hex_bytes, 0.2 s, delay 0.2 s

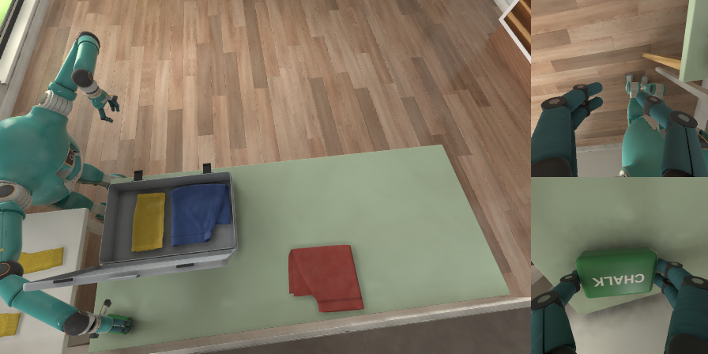R -605 1242 -95, 8 99 -9, 99 -9 -12, 95, tips 0 -58 146, 12 54 147, -12 54 147. L -734 1046 808, 0 100 1, -8 1 -100, 47, tips 0 33 146, 12 -32 147, -12 -32 147. Base. Camera 1269, 0 91 42, 100 0 0

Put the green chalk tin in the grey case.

7EF7E470B8008008005C98008008008008008008008008008008008008008008009FB800800800800800800800800800800800800
